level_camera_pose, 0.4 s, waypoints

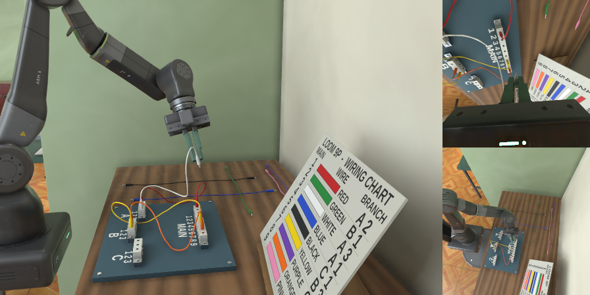R -65 285 1018, 26 87 -42, 97 -23 12, 7. Base. Camera 479, 0 25 97, 100 1 0
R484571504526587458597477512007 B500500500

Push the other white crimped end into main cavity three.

R484594505512584447599495515000
